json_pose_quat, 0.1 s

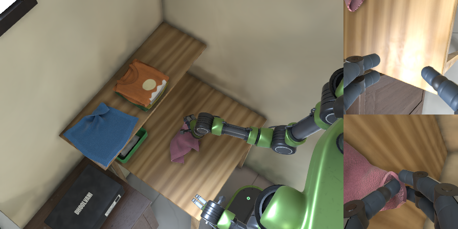R 601 -115 896, 68 -34 -66, 48 -47 74, 0, tips 0 -7 147, 12 6 148, -12 7 147. L 320 186 888, 58 -21 -79, -81 0 -59, 50, tips 0 34 146, 12 -33 146, -12 -33 146. Base. Camera 183 499 2493, 28 -34 -90, -81 -58 -4
{"right": {"position": [0.601, -0.115, 0.896], "rotation": [0.328, 0.820, 0.395, 0.254], "gripper": 0.000, "thumb": [0.000, -0.007, 0.147], "index": [0.012, 0.006, 0.148], "middle": [-0.012, 0.007, 0.147]}, "left": {"position": [0.320, 0.186, 0.888], "rotation": [0.149, -0.647, 0.690, -0.289], "gripper": 0.050, "thumb": [0.000, 0.034, 0.146], "index": [0.012, -0.033, 0.146], "middle": [-0.012, -0.033, 0.146]}, "base": [0.000, 0.000, 0.000]}

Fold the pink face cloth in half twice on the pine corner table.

{"right": {"position": [0.625, -0.139, 0.865], "rotation": [0.276, 0.843, 0.396, 0.237], "thumb": [0.000, 0.006, 0.140], "index": [0.012, -0.006, 0.143], "middle": [-0.012, -0.003, 0.143]}, "left": {"position": [0.319, 0.187, 0.889], "gripper": 0.051, "thumb": [0.000, 0.035, 0.146], "middle": [-0.012, -0.034, 0.146]}}
